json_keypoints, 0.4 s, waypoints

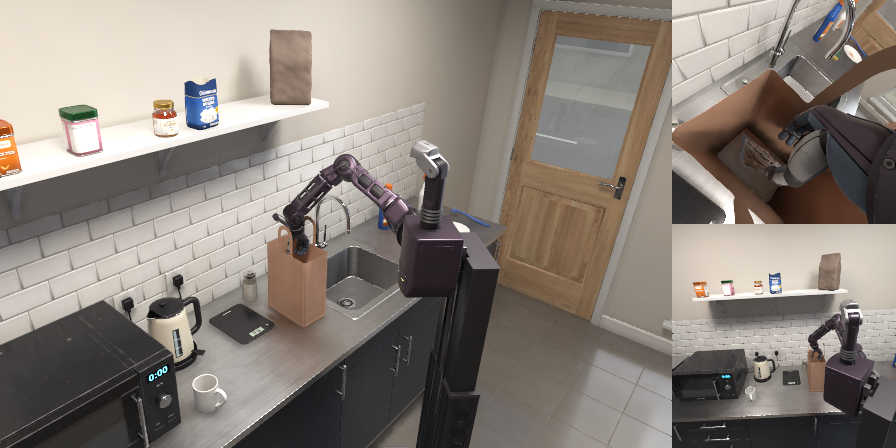R 464 -404 272, 29 14 -95, -61 -74 -29, 39, tips 13 14 104, 18 65 105, 3 65 105, -10 66 102, -23 67 92. Camera 497 1430 1316, -10 -89 -45, -100 9 4
{"arm": {"points": [429.3, -420.5, 385.3, 481.5, -382.4, 280.1, 445.7, -425.6, 263.0], "thumb": [12.9, 14.0, 104.1], "index": [17.7, 65.1, 105.5], "middle": [3.2, 65.5, 105.1], "ring": [-10.4, 65.5, 102.1], "little": [-23.1, 67.0, 91.7]}}

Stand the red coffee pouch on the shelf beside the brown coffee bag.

{"arm": {"points": [429.9, -421.0, 301.5, 482.2, -382.8, 196.3, 446.3, -426.1, 179.2], "thumb": [13.0, 13.7, 104.1], "index": [17.7, 65.3, 105.5], "middle": [3.2, 65.4, 105.1], "ring": [-10.5, 66.1, 102.1], "little": [-22.6, 67.2, 91.3]}}
